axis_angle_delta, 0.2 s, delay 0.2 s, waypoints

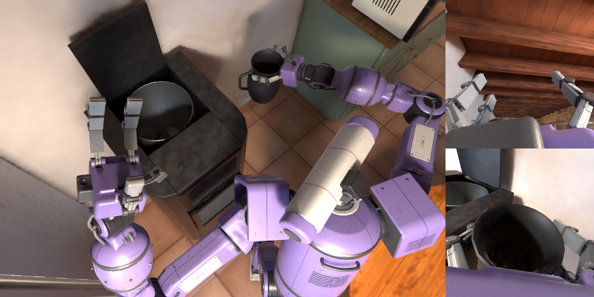R 641 198 1169, 42 84 -35, 90 -44 1, 119. L 17 413 1765, 27 -33 90, -90 -42 11, 128. Camera -160 255 2143, 41 6 -91, 9 -100 -2

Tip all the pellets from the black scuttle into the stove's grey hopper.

right position: -1.4 3.4 9.8; rotation: 0.26 -0.25 0.93 3.7; gripper: 9.9
left position: -0.1 -0.1 0.0; rotation: -0.01 -0.75 0.66 0.3
